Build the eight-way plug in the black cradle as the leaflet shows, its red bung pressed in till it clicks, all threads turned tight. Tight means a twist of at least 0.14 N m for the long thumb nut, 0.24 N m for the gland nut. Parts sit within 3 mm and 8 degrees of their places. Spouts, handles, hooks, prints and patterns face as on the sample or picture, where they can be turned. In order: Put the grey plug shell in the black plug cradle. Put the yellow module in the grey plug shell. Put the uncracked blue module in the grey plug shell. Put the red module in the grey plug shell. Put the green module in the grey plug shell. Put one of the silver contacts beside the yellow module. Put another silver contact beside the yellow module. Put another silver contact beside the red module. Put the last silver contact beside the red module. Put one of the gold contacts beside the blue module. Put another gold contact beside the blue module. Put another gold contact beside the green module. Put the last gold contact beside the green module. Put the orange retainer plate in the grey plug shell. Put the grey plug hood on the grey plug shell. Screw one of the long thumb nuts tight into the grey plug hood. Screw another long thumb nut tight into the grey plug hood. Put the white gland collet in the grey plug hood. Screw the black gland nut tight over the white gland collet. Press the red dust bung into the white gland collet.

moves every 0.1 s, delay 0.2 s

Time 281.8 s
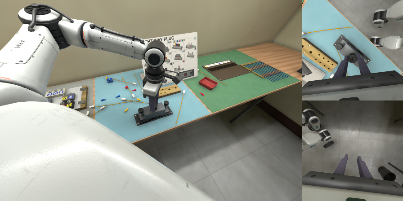C550 R629589237500600500596500529038e622534163 L505604325500600500457500410036e431523331 E531550

L500500501500556500500
L501500500501555500500e501502501
L501500499501543500500
L501500499500529500500
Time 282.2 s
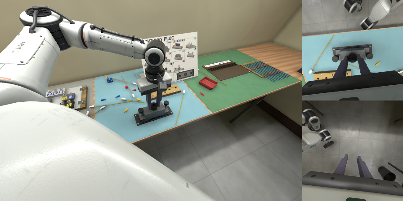C551 R629589237500600500596500529038e622534163 L505604325500600500405500469036e431524331 E531550

L500500500500515500500
L500500501500507500500
hold
hold
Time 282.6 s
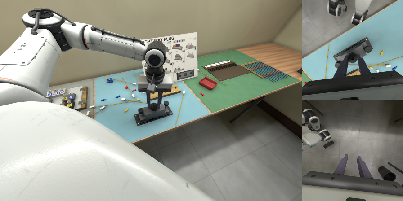C551 R629589237500600500596500529038e622535163 L505605325500600500400500502035e431525332 E531550

L500500500500503500512
hold
hold
hold
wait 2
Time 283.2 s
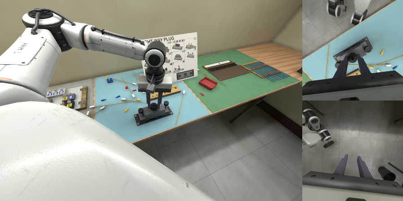C551 R629589237500600500596500529038e622535163 L505605325500600500400500503045e431525332 E531550

hold
L500499500
L500496500
L500487500
